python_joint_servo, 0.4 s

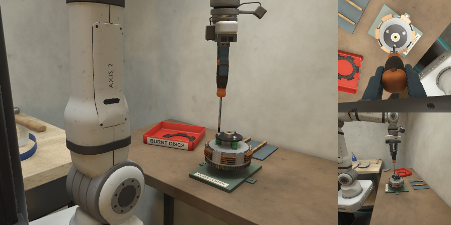R joints -9 -5 101 -1 84 49, 431 56 294, 2 -1 -100, -65 -76 0, 31. Torso joints 392. Camera -158 -445 384, 61 75 -26, 78 -63 2
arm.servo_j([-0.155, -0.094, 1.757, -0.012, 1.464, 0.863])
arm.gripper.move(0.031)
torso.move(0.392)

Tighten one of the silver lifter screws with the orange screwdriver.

arm.servo_j([-0.136, -0.096, 1.759, 0.007, 1.461, -0.167])
arm.gripper.move(0.000)
